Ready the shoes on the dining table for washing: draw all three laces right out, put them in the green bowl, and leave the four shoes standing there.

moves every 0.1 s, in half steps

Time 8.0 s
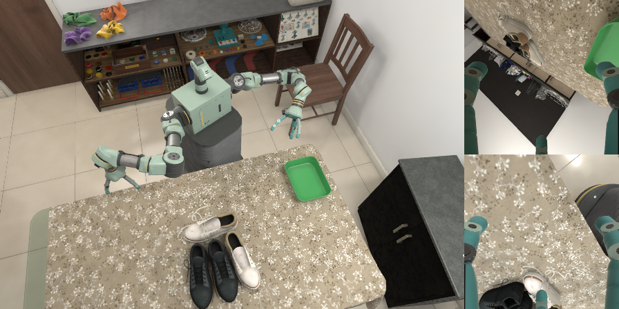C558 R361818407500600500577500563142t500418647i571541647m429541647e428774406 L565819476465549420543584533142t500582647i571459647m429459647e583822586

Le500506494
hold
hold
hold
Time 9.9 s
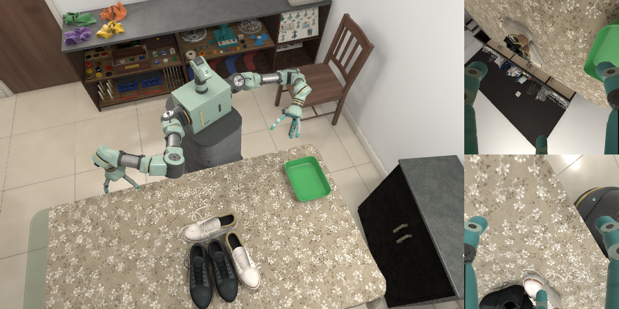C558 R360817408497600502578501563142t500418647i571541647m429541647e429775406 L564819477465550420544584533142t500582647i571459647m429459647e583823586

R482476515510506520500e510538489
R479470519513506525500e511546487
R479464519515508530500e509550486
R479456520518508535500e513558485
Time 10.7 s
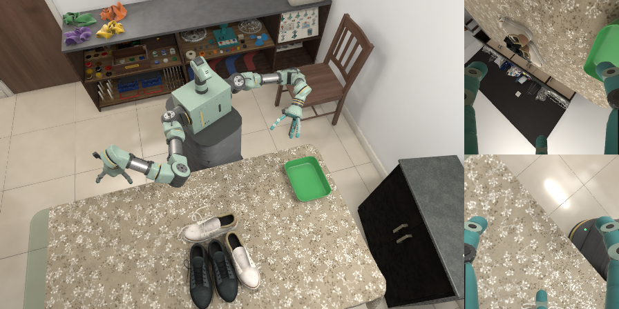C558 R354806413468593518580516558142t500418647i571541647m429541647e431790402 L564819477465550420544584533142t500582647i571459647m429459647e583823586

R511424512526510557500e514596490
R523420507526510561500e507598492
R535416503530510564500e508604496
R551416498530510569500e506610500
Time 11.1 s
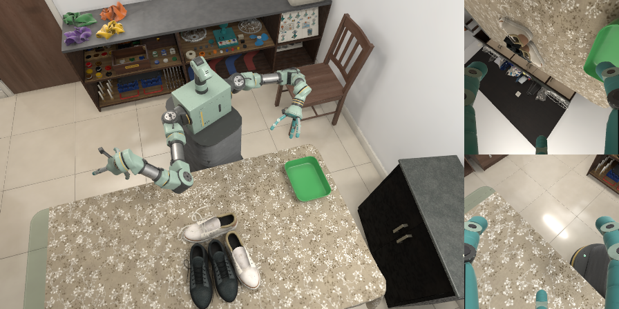C558 R356793415441574533575534557142t500418647i571541647m429541647e433804401 L564819477465550420544584533142t500582647i571459647m429459647e583823586

R569418489531508573500e501616504
R588426482530508577500e499624510
R605434475531506579500e493628517 L497496501
R622450468532504584500e484636524
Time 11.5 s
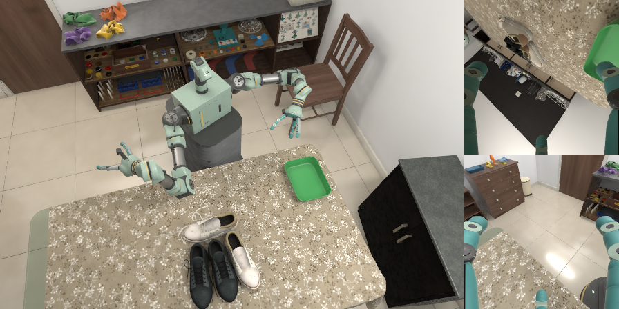C558 R367780413420540545560551561142t500418647i571541647m429541647e433822401 L564819477465550420544584533142t500582647i571459647m429459647e583823586

R640466463531500586500e479636531
R656488458532498588500e473638539
R671512459532496590500e468636546
R676534462532496596500e450632551
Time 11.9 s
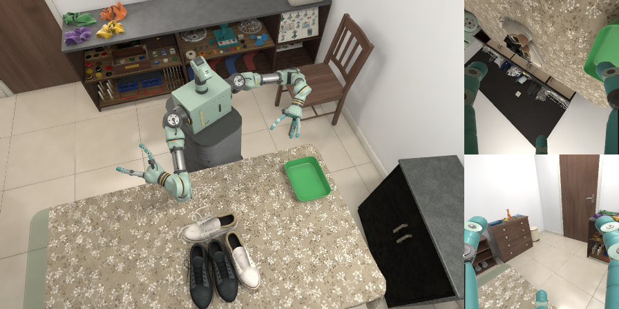C558 R389775408412493547534562571142t500418647i571541647m429541647e429842406 L564819477465550420544584533142t500582647i571459647m429459647e583823586

R669544471529506604500e411616547
R647546480523522612500e366584537
R627552484514534618500e333548528
R626566488507544626500e321514522
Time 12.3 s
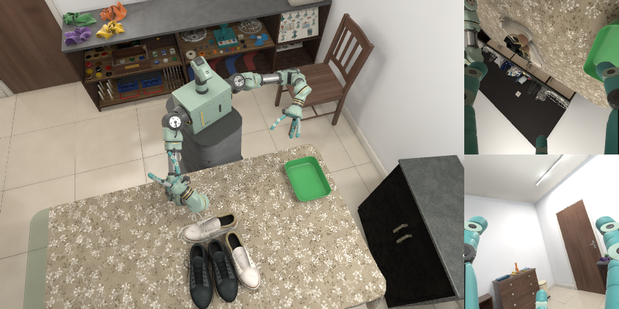C558 R412779404428448547506562578142t500418647i571541647m429541647e412858413 L564819477465549420544584533142t500582647i571459647m429459647e583823586

R676578502499564634500e347484512
R737594514482588633500e401464495
R786614513460604624500e458452480
R798644494443612612500e495448471
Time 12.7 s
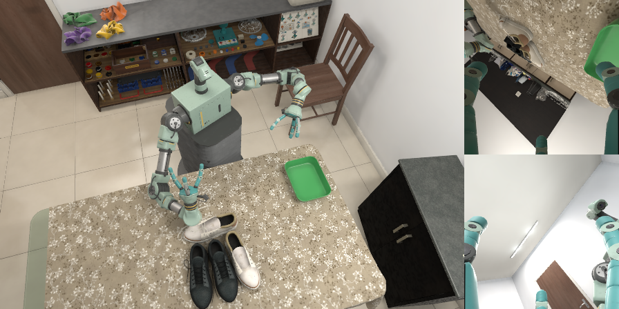C558 R446792405503422563490562577142t500418647i571541647m429541647e394855413 L564819477465550420544584533142t500582647i571459647m429459647e583823586

R782678459427614602500
R745708417414614596500
R697728372405612591500
R645734337393604585500e516440469
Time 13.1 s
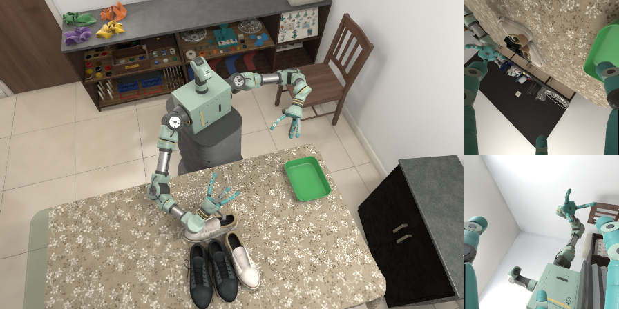C558 R489822398571468563490584554142t500418647i571541647m429541647e396848409 L564819477465550420544584533142t500582647i571459647m429459647e583823586

R602706342380580571500e523432468
R576650396378538551500e537420464
R561588467384494534500e552418464
R552544521393462524500e560414465
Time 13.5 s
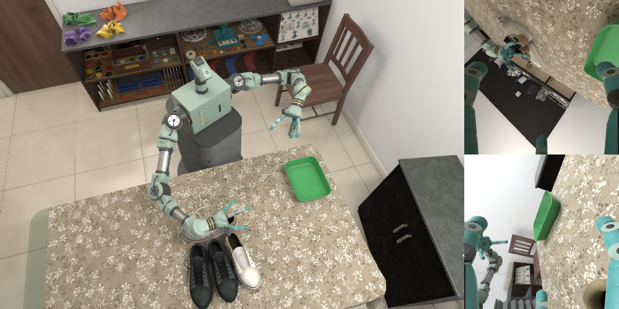C558 R503850380589519541474596511142t500418647i571541647m429541647e400838404 L564819477465550420544584533142t500582647i571459647m429459647e583823586

R540522545403444521500e562414472
R523516545409438521500e561410474
R509512537415436521500e557408479
R495510523422436521500e552404483
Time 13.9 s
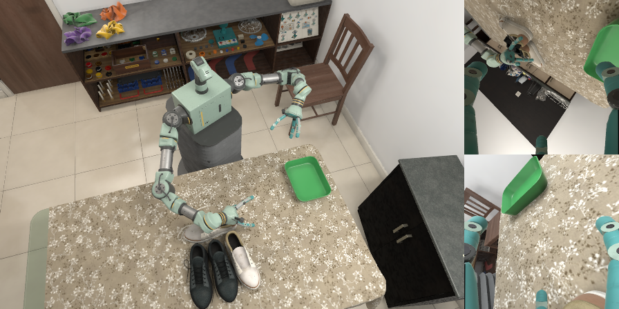C558 R509856386571554545470581450142t500418647i571541647m429541647e409825400 L564819477465550420544584533142t500582647i571459647m429459647e583823586

R484506512427438523500e548408488
R475502500431440524500e545408491
R466496489435442525500e541410496
R459492476440444525500e535412501
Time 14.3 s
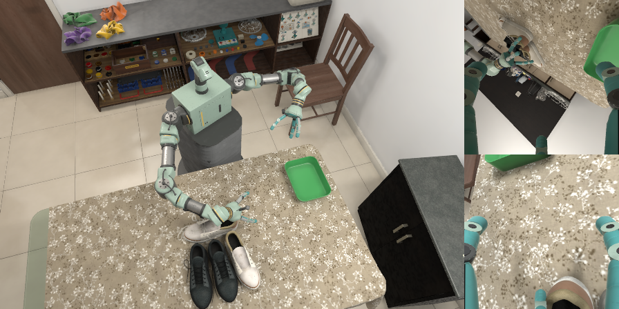C558 R506858387550577540483554417142t500418647i571541647m429539647e414812398 L564819477465549420544584533142t500582647i571459647m429459647e583823586

R454488468445448526500e532416504
R449482463450452526500m499504499e530418505
R446480459453456527500m497507498
R445474455458458526500m496509497
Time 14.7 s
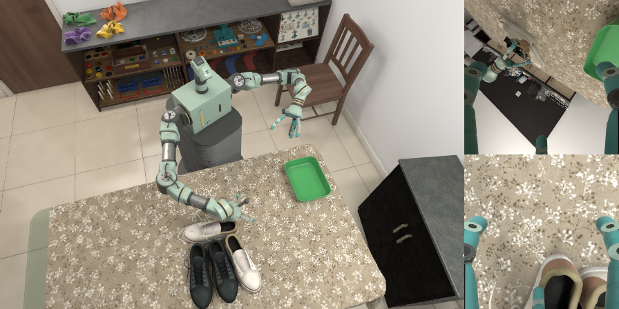C558 R499857383532590529499531405142t500418647i571541647m431534648e418799399 L564819477465549420544584533142t500582647i571459647m429459647e583823586

R446472457462462526500m498505498
R447468462467468525500m500501500e515440511
R450466465470472522500e511442512
R454466468474476521500m501499501
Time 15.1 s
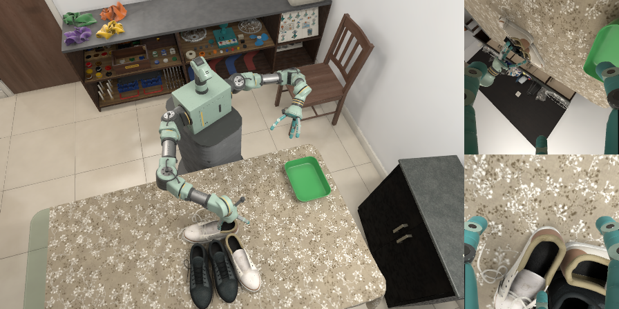C558 R491854376516598515515513402142t500418647i571541647m428542646e419790400 L564819477465550420544584533142t500582647i571459647m429459647e583823586

R457468469479478519500
R461470473482482517500
R466474476484486516500
R472478483487488513500 L497498501
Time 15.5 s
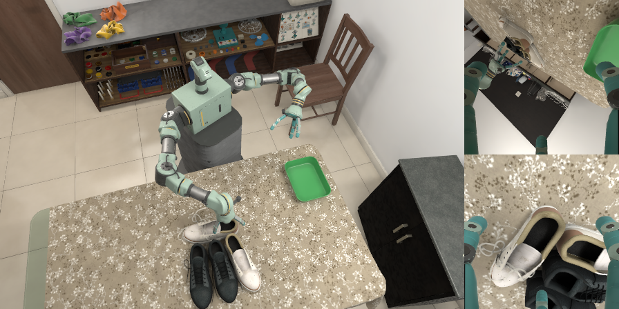C558 R484849370504600504526503403142t500418647i571541647m429541647e419784402 L564819477465549420544584533142t500582647i571459647m429459647e583823586

R479482487491492510500
R483488493
hold
R494494498
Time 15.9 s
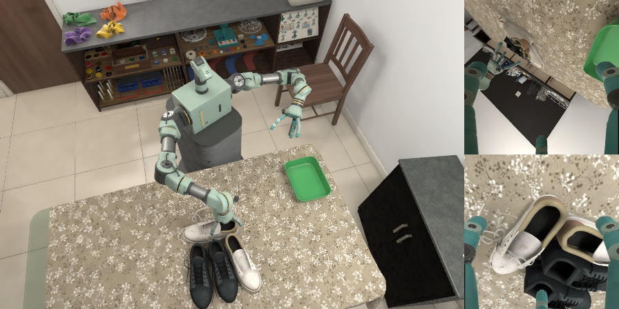C558 R482847368500600500529500404142t500418647i571541647m429541647e419782402 L564819477465549420544584533142t500582647i571459647m429459647e583823586

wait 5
R497496503
hold
hold
hold
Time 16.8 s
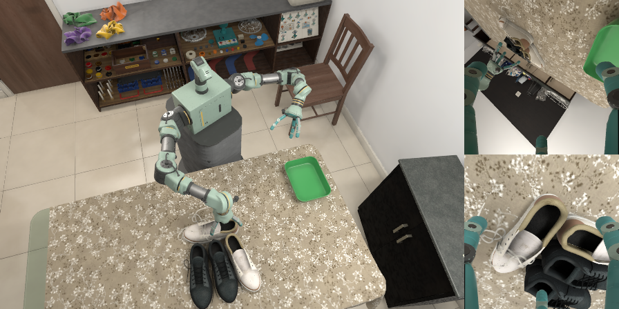C558 R481847368500600500529500404142t500418647i571541647m429541647e419782402 L564819477465549420544584533142t500582647i571459647m429459647e583823586

R486520498500498500500
R475542494
R465566491
R463574490500498500500
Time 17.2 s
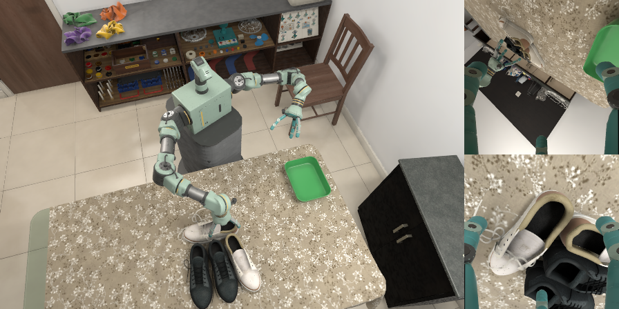C558 R478853367500600500530500405142t500418647i571541647m429541647e417784402 L564819477465549420544584533142t500582647i571459647m429459647e583823586

R471574493
R480566496
R490560499
R496556501
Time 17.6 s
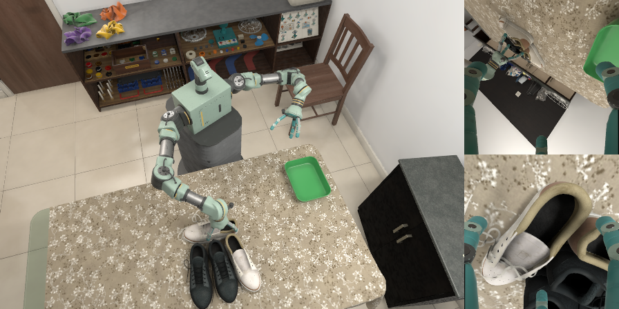C558 R475863366500600500531500405142t500418647i571541647m429541647e414790400 L564819477465550420544584533142t500582647i571459647m429459647e583823586

R497554501
R497550501
R497546501
R497542501
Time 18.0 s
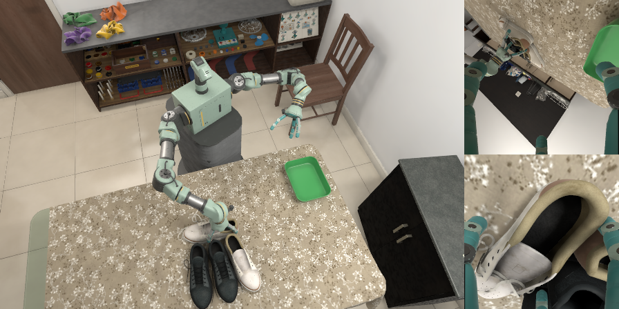C558 R475871366500600500531500405142t500418647i571541647m429541647e415794399 L564819477465550420544584533142t500582647i571459647m429459647e583823586

R497538501
R497536501
R497526503
hold
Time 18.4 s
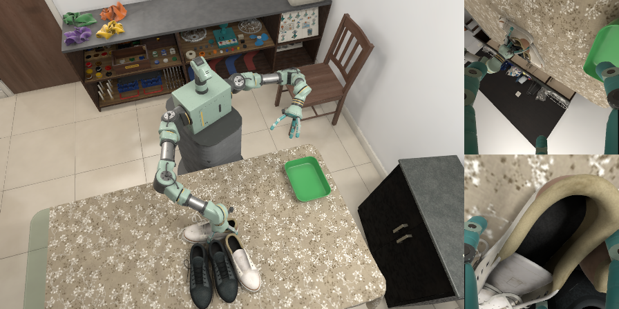C558 R475876366500600500530500405142t500418647i572542646m429541647e415798399 L564819477465550420544584533142t500582647i571459647m429459647e583823586

hold
R497502503i499498501
hold
Ri498497501
hold
Ri498496502
Rt500508500i499498501m506496500
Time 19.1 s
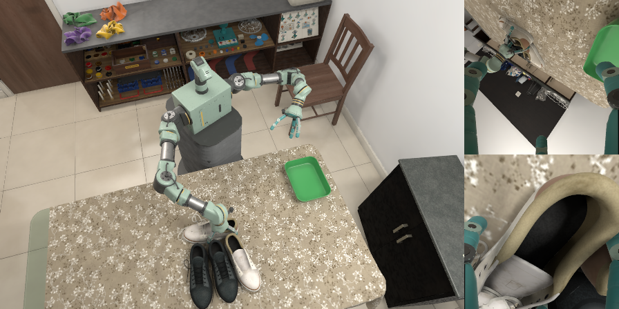C558 R475877366500600500530500405142t500418647i572542646m429541647e415798399 L564819477465550420544584533142t500582647i571459647m429459647e583823586

Rt500512500i499499501m510494500
Rt500511500
Rt500509500m508495499
Rt500506500m509494500
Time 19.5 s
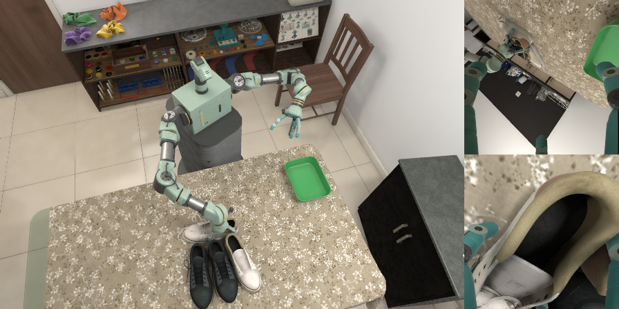C558 R475877366500600500530500405131t500433647i572543646m440535647e415798399 L564819477465550420544584533142t500582647i571459647m429459647e583823586

Rt500505500m510494500
Rt500504499m510493500
Rt500503499m510493500
Rt500503500m511492500
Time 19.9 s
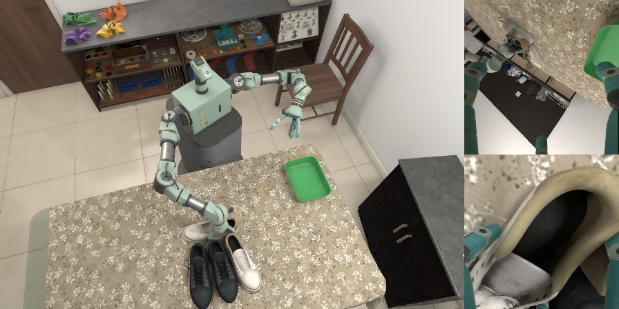C558 R475877366500600500531500405122t500437646i571542647m448532646e415798399 L564819477465550420544584533142t500582647i571459647m429459647e583823586

Rt500496501i495497502m504496501
Rt500508502i480488505m517488500
Rt500521501i466480505m530481496
Rt500527499i462478502m535478492
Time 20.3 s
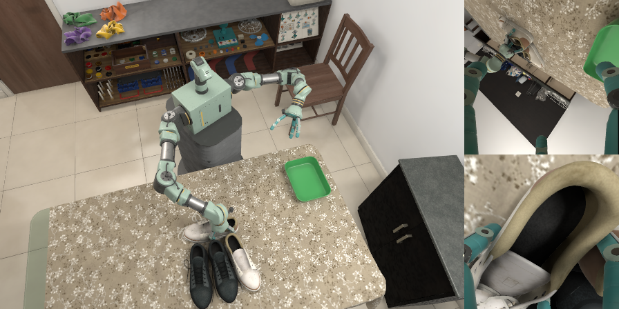C558 R475877366500600500531500405102t500436647i556536650m462528646e415798399 L564819477465550420544584533142t500582647i571459647m429459647e583823586

Rt500529498i467479499m530478492
Rt500532497i472480496m524478491
hold
Rt500532497
hold
